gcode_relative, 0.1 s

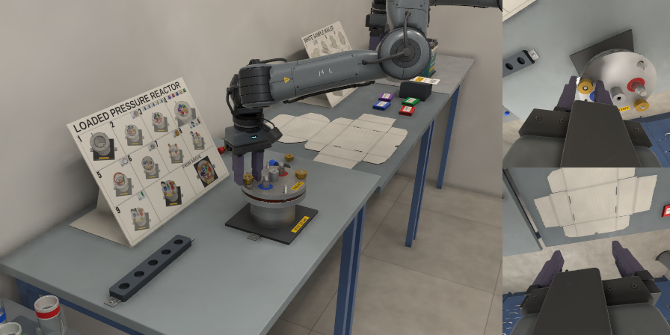R 200 -270 1099, 0 0 -100, 0 -100 0, 94. L 293 422 946, 0 0 -100, -56 -83 0, 36. Base. Camera -234 1425 1510, 41 -80 -43, -89 -46 1

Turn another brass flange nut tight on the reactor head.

T2 G91 G1 X0.6 Y0.6 Z0.3 A-0.2 B0.1 C12.5 S36.5
